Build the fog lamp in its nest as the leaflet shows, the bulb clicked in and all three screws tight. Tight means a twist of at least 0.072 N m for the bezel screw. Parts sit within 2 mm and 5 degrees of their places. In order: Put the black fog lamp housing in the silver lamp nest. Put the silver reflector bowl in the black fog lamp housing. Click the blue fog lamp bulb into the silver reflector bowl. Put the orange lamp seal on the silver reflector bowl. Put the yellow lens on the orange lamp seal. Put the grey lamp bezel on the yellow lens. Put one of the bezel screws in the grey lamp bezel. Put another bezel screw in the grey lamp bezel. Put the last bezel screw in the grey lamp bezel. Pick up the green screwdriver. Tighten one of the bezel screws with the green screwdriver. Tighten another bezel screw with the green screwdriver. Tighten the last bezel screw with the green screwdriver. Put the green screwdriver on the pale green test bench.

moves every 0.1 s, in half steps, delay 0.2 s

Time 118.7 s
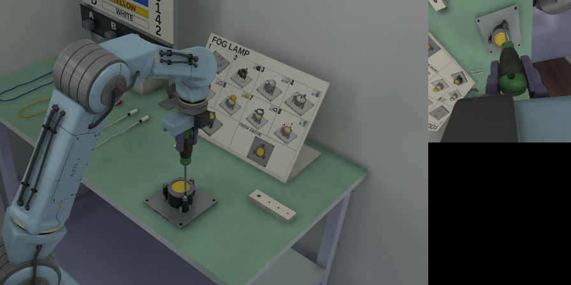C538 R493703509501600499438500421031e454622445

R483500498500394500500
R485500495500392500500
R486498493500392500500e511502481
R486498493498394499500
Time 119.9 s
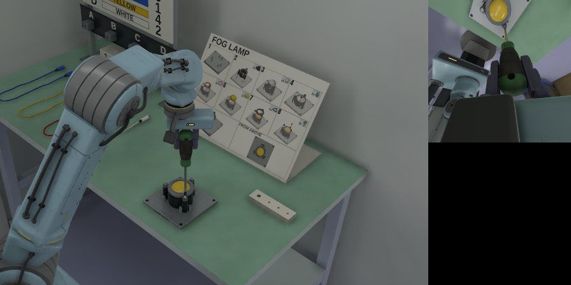C538 R487703505501600501599499517031e461623432

R512502490500398500500e542522474
R512502493500400500500e542522478
R508506497500430500500
R504512495502474501500
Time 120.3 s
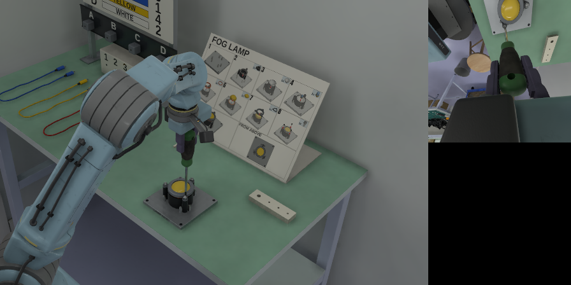C538 R489703502500600501557499582031e469626427

R495510502500526500500
R489504504500574500500
R487504509498596499500
R488504510500604500500
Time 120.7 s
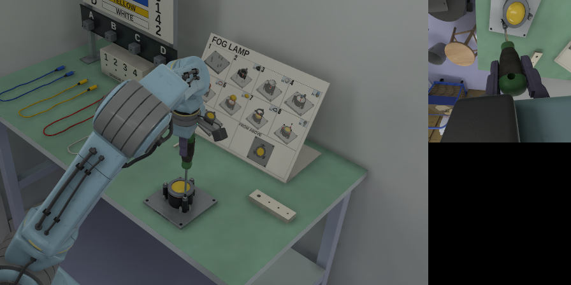C538 R490704502499600501538499592031e472628426

R492504512500604500500e471488524
R494504513500604500500e477492524
R496504513500604500500e480494528
R502504519497606501500
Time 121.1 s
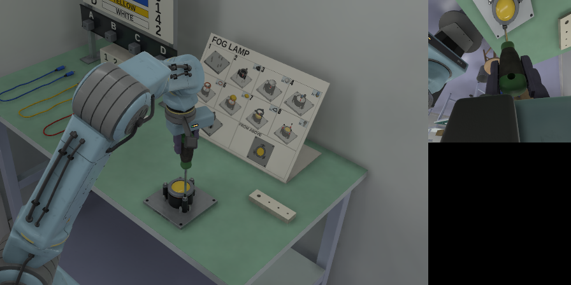C538 R487704504500600502591499541031e464624430

R506504516499604502500
R506504514500606500500
R505504512501604498500
R510504512500606500500
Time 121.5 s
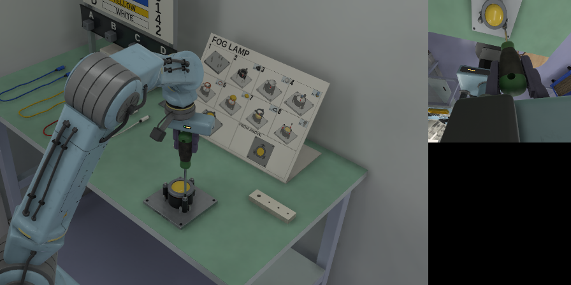C538 R487704507500600501593500463031e460623436

R513504511500606500500e499504520
R514504507500606500500
R515504505500608500500
R517504502500610500500
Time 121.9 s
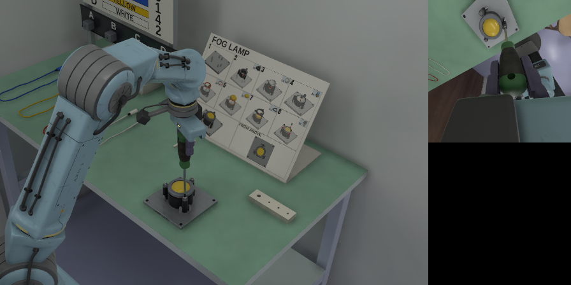C538 R489704509502600500539499408031e457622441

R516504499500610500500
R514504494501610498500
R511504492501608498500e493498505
R512504490500608500500
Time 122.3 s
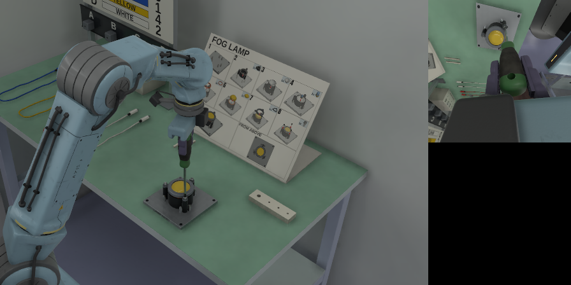C538 R493704510501600499459499409031e455623445

R511504486502610501500
R505504485501612498500
R501504485501608498500
R501504485500602500500
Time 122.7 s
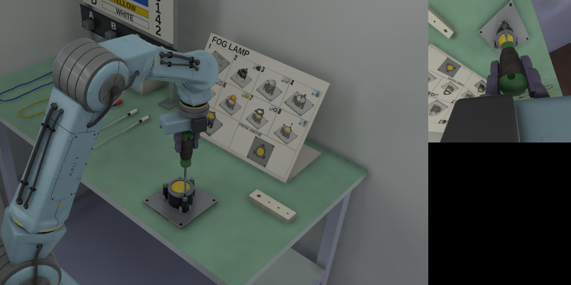C538 R495704507500600499405499469031e453622446

R500504491500562500500
R500504496500524500500
hold
hold
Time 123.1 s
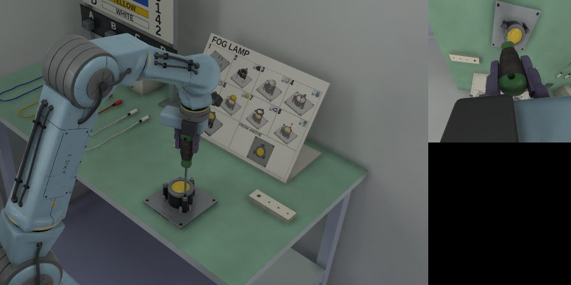C538 R495704505499600499406499535031e450621446

R500498504498492499500
R500492504498480499500
R501490507500446500500e510502494
R498492513500410500500e517504493
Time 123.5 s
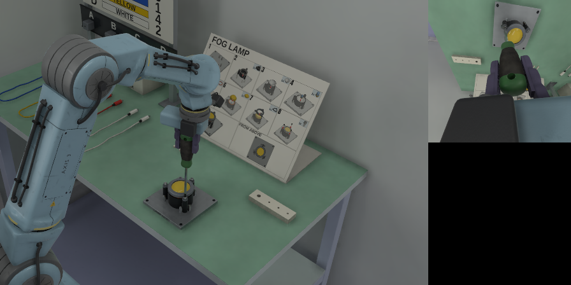C538 R495704505499600499406499535031e450621447

R500496513500396500500
R495498515500392500500
R493500514499394502500
R490500511500394500500
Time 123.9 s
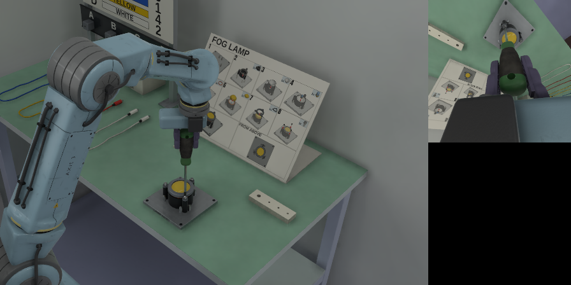C538 R495703507500600499403500477031e452621445

R487500509500394500500
R486500506500392500500e512502488
R488500505499394502500e513502486
R487500498500394500500e509500487
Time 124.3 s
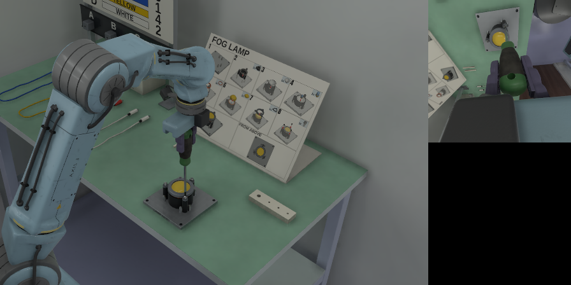C538 R493703509501600499450500413031e454622444

R484500497500394500500e506498483
R486500493500392500500e506500483
R487500491500392500500e507500481
R489498490500396500500
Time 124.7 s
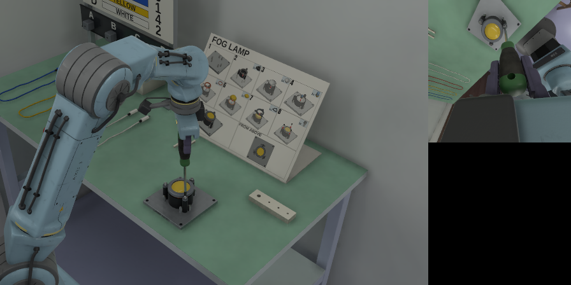C538 R490703510501600500529500404031e456622441

R493498488500398500500
R494500486500400500500
R496500485500398500500e516504477
R501500485500398500500e521506475
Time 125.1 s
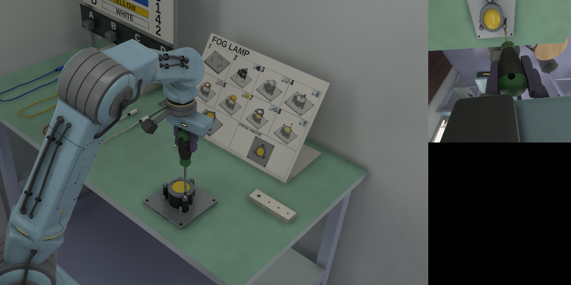C538 R488703507501600501589500454031e458622437

R504500487500398500500e523508476
R503498488500398500500e527510476
R508500488500398500500
R512502490500396500500
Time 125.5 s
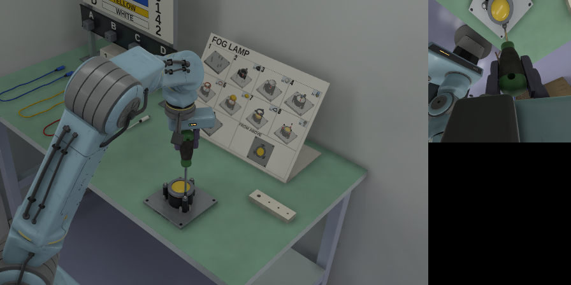C538 R487703504500600501595499531031e462623432

R513502491500394500500
R510506494500418500500
R504510497500462500500
R497510501500514500500
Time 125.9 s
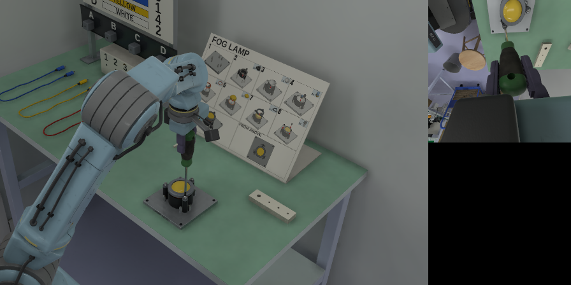C538 R490703502499600501544500590031e469626427

R491506505500566500500e484490510
R488504507500594500500
R488504510500602500500
R490504511500602500500
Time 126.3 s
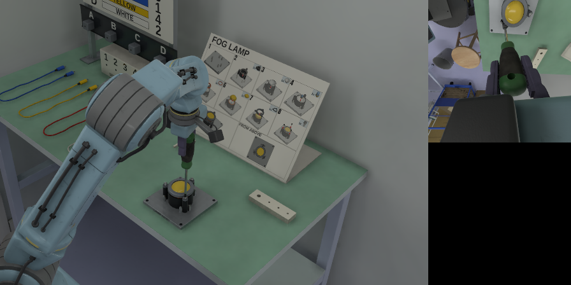C538 R489704502500600501550499586031e469626427

R493504514500604500500
R499504515499604502500
R499504515500604500500e486498524
R502504514500604500500
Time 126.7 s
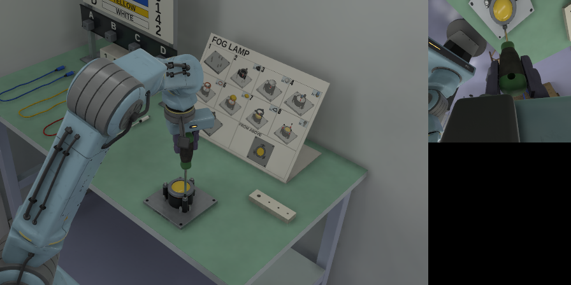C538 R487704504501600502597499526031e461623432

R504504515500604500500
R506504514500606500500
R510504512500604500500
R513504511500606500500
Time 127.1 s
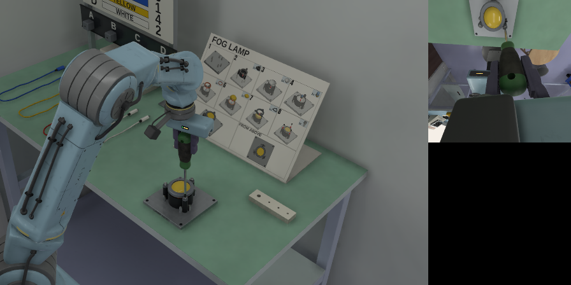C538 R487704508501600501586499449031e458622438

R513504509500606500500e500504518
R515504505500608500500
R518504500502610501500
R516504499500610500500
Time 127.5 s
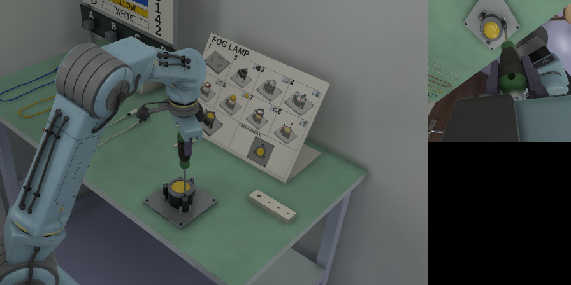C538 R490704510502600500524499403031e456622442

R515504496500608500500
R512504493500608500500
R510504489501608498500e492498503
R507504486501612498500
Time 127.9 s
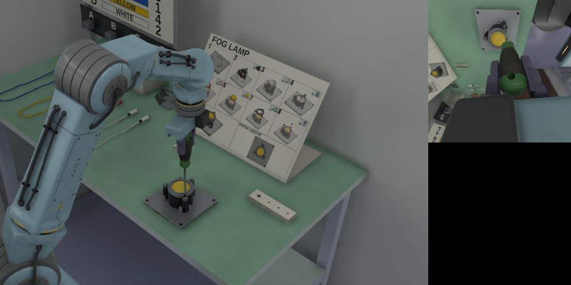C538 R493704510501600499444499417031e454622446

R508504484502612501500
R503504486500608500500
R498504486500604500500
R498504490500574500500
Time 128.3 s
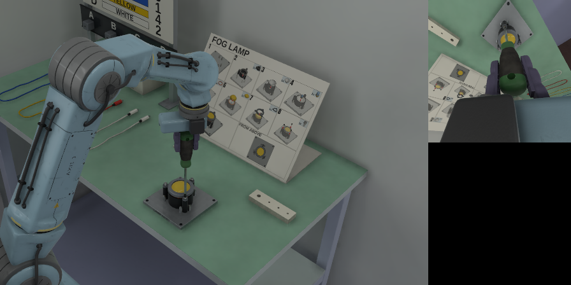C538 R495704507500600499401500485031e452622446

R498504495500530500500
hold
hold
R502498501499494502500
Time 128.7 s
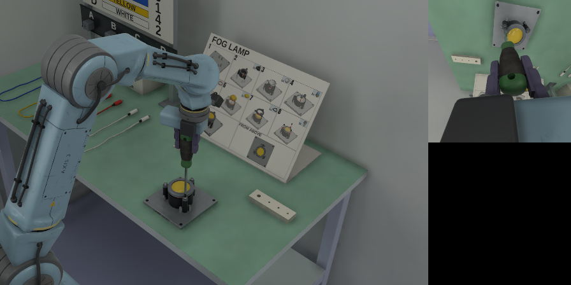C538 R495704505499600499407500537031e449621447

R503492504499482502500
R503490508500446500500
R501494512500410500500e516504494
R497496514500396500500e520506496
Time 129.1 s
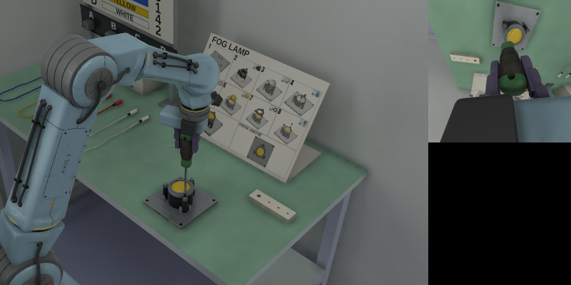C538 R495704505499600499405499531031e449621447

R497498514500394500500e517504497
R491500513500394500500e514504498
R490500511500394500500
R489500508500394500500
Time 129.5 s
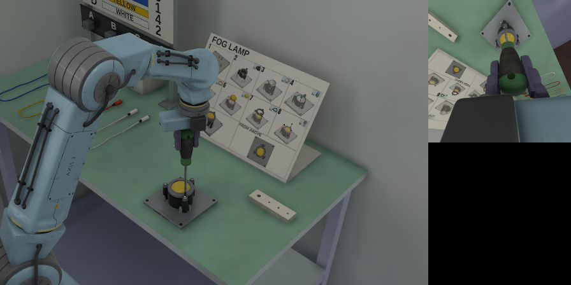C538 R495703508500600499409500458031e452622445

R484500510498392499500
R484500506498394499500
R486498502499394502500e510500485
R487498498499394502500e511500481
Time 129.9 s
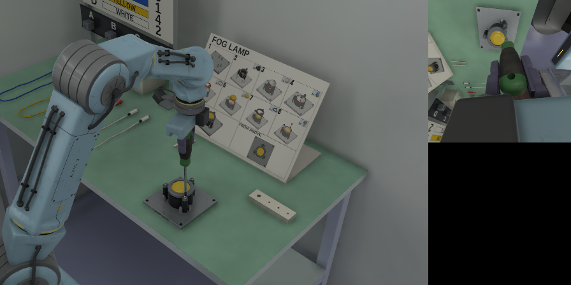C538 R492703510501600499469500405031e454622444

R486500493500396500500e507498481
R487500491500396500500e505498480
R490500488500398500500e506498478
R491500487500398500500
